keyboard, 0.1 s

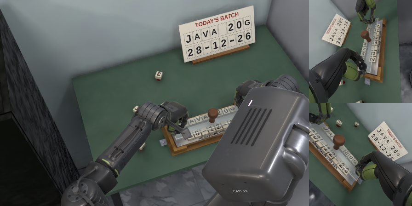R 248 1064 735, 1 100 0, -58 1 81, 0, tips 29 50 117, 24 57 124, 5 63 125, -10 43 56, -22 42 51. L 20 1064 660, -1 100 1, -58 0 -82, 19, tips 17 -30 124, 24 -67 125, 5 -61 124, -10 -43 56, -22 -42 51. Base. Camera 1130, -4 81 58, 100 5 0

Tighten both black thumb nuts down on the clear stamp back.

R> a3 s2 thumb -1 -14 4 index 1 9 3 middle 0 9 3 ring 0 -1 2 little 0 -1 3 L> w1 x13 thumb 2 12 4 index 2 -8 2 middle 0 -4 2
